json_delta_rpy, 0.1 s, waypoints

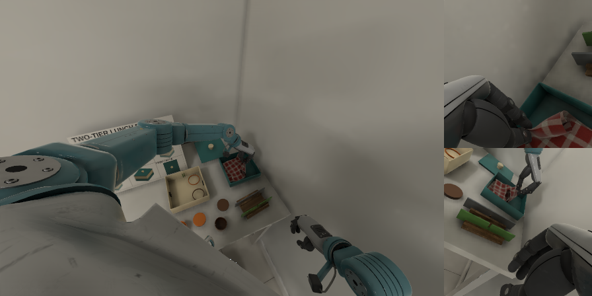R 330 -109 895, 0 0 -100, 79 61 0, 18, tips 15 30 124, 21 63 125, 4 63 125. L 558 187 831, -1 0 -100, -59 80 0, 0, tips 14 -40 124, 22 -52 126, 3 -51 125. Base. Head 32 48. Camera 109 42 1443, 56 36 -75, 53 -85 0

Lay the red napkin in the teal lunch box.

{"right": {"position": {"x": 0.1, "y": -0.1, "z": -0.1}, "thumb": {"thumb_x": 0.0, "thumb_y": -0.6, "thumb_z": 0.1}, "index": {"index_x": 0.0, "index_y": 0.8, "index_z": -0.4}, "middle": {"middle_x": -0.2, "middle_y": 0.4, "middle_z": -0.4}}, "left": {"position": {"x": 14.3, "y": -10.7, "z": -24.9}, "rotation": {"roll": 0.3, "pitch": -0.4, "yaw": 3.7}, "thumb": {"thumb_x": 3.9, "thumb_y": -27.0, "thumb_z": -12.3}, "index": {"index_x": -3.0, "index_y": 18.7, "index_z": -8.9}, "middle": {"middle_x": 1.2, "middle_y": 7.1, "middle_z": -3.8}}, "base": {"forward": 0.3, "left": -0.2, "turn_left": 0.0}, "head": {"pan": -1.0, "tilt": 0.2}}
